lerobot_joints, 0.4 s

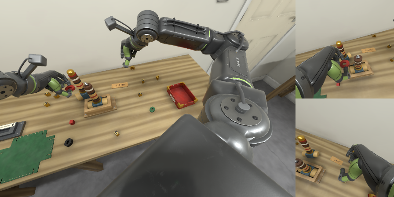R joints 84 70 -69 124 64 -77 87, 483 -255 236, 16 35 -92, 91 -42 -1, 29, tips 16 17 107, 16 78 108, 6 43 74, -10 40 66, -21 39 60. L joints 89 32 -84 102 68 -59 69, 517 -14 201, -9 -37 -92, -97 25 0, 14, tips 17 -26 106, 17 -65 108, 6 -45 65, -10 -42 58, -22 -41 52. Torso joints 389. Base. Head -41 53. Camera 78 -50 549, 45 -39 -80, -66 -75 0
{"right_j1.pos": 84.2, "right_j2.pos": 69.6, "right_j3.pos": -69.5, "right_j4.pos": 123.6, "right_j5.pos": 63.7, "right_j6.pos": -76.9, "right_j7.pos": 87.0, "right_grip.pos": 30, "right_thumb_x.pos": 16.3, "right_thumb_y.pos": 16.8, "right_thumb_z.pos": 107.0, "right_index_x.pos": 16.3, "right_index_y.pos": 77.8, "right_index_z.pos": 107.6, "right_middle_x.pos": 6.3, "right_middle_y.pos": 43.3, "right_middle_z.pos": 73.9, "right_ring_x.pos": -9.8, "right_ring_y.pos": 40.4, "right_ring_z.pos": 65.8, "right_little_x.pos": -21.3, "right_little_y.pos": 38.7, "right_little_z.pos": 59.5, "left_j1.pos": 89.5, "left_j2.pos": 31.6, "left_j3.pos": -84.0, "left_j4.pos": 102.4, "left_j5.pos": 67.9, "left_j6.pos": -58.9, "left_j7.pos": 69.3, "left_grip.pos": 15, "left_thumb_x.pos": 17.1, "left_thumb_y.pos": -25.9, "left_thumb_z.pos": 106.1, "left_index_x.pos": 17.4, "left_index_y.pos": -65.5, "left_index_z.pos": 107.5, "left_middle_x.pos": 6.3, "left_middle_y.pos": -44.6, "left_middle_z.pos": 65.1, "left_ring_x.pos": -10.4, "left_ring_y.pos": -41.8, "left_ring_z.pos": 57.5, "left_little_x.pos": -21.7, "left_little_y.pos": -41.0, "left_little_z.pos": 52.1, "t1.pos": 388.6, "forward.pos": 0.0, "left.pos": 0.0, "turn_left.pos": 0.0, "pan.pos": -41.5, "tilt.pos": 53.4}

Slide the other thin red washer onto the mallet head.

{"right_j1.pos": 84.2, "right_j2.pos": 69.6, "right_j3.pos": -69.6, "right_j4.pos": 123.7, "right_j5.pos": 63.6, "right_j6.pos": -76.8, "right_j7.pos": 87.1, "right_grip.pos": 30, "right_thumb_x.pos": 16.3, "right_thumb_y.pos": 16.9, "right_thumb_z.pos": 107.0, "right_index_x.pos": 16.4, "right_index_y.pos": 78.7, "right_index_z.pos": 107.2, "right_middle_x.pos": 6.3, "right_middle_y.pos": 43.3, "right_middle_z.pos": 74.0, "right_ring_x.pos": -9.8, "right_ring_y.pos": 40.6, "right_ring_z.pos": 65.8, "right_little_x.pos": -21.1, "right_little_y.pos": 38.7, "right_little_z.pos": 59.5, "left_j1.pos": 90.4, "left_j2.pos": 27.3, "left_j3.pos": -83.3, "left_j4.pos": 99.2, "left_j5.pos": 67.4, "left_j6.pos": -60.3, "left_j7.pos": 70.9, "left_grip.pos": 12, "left_thumb_x.pos": 17.3, "left_thumb_y.pos": -27.3, "left_thumb_z.pos": 105.5, "left_index_x.pos": 17.7, "left_index_y.pos": -62.4, "left_index_z.pos": 106.4, "left_middle_x.pos": 6.4, "left_middle_y.pos": -44.5, "left_middle_z.pos": 65.2, "left_ring_x.pos": -10.5, "left_ring_y.pos": -42.0, "left_ring_z.pos": 57.6, "left_little_x.pos": -21.0, "left_little_y.pos": -40.5, "left_little_z.pos": 52.3, "t1.pos": 388.9, "forward.pos": 0.0, "left.pos": 0.1, "turn_left.pos": 0.0, "pan.pos": -41.5, "tilt.pos": 53.4}
